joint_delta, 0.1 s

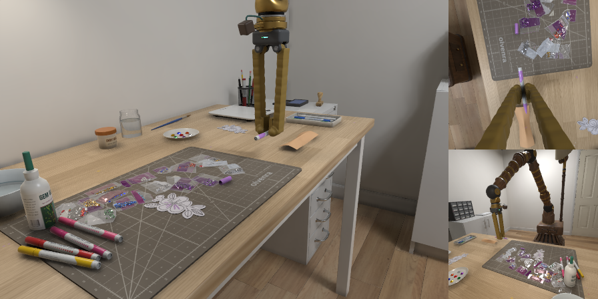R joints 15 36 95 2 49 -106, 886 -223 831, 0 3 -100, 100 -1 0, 8. Camera 535 444 1030, 56 -76 -32, -81 -58 -4

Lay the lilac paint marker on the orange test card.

R528504490484503486499
